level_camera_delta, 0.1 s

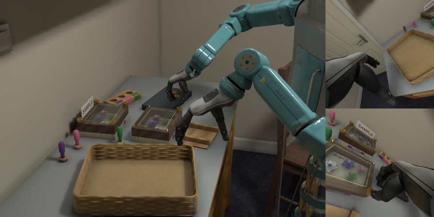R 57 653 1500, 0 100 1, -80 0 61, 34, tips 15 22 124, 23 72 125, 6 71 125. L 99 491 885, 0 100 0, 100 0 8, 96, tips 15 12 123, 21 -106 124, 4 -106 125. Base. Camera 1547, 0 42 91, 100 1 0

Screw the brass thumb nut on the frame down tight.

R509516494500500500495t500501500i500499500m500499500 L500500500 B500500500
